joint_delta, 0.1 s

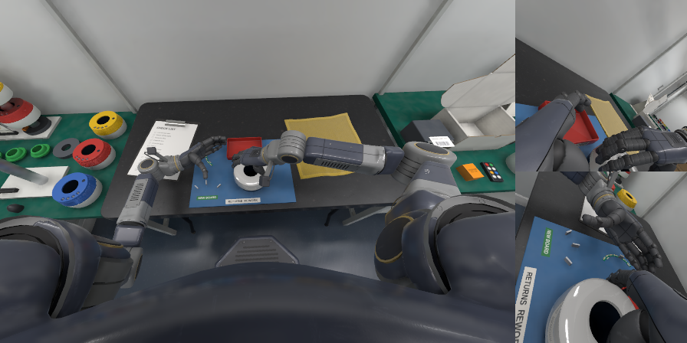R joints 39 64 -103 108 53 -50 16, 393 7 805, -1 2 -100, 48 87 1, 96, tips 17 -19 119, 22 117 118, 4 118 119, -13 115 117, -28 107 101. L joints 72 28 -76 70 118 -77 -13, 438 120 846, -34 -94 -4, -94 34 0, 96, tips 15 36 106, 21 -129 107, 4 -131 108, -13 -131 105, -30 -123 86. Torso joints 528. Base. Head -3 62. Camera 97 -3 1370, 47 -2 -88, -5 -100 0

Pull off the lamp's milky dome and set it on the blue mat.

R500501500499501496502500t499547506i498466508m501478505r501491503l500500500 L500500500500500500501500t499500500i500500501m500500500r500501501l499498497 B500500500 E500499
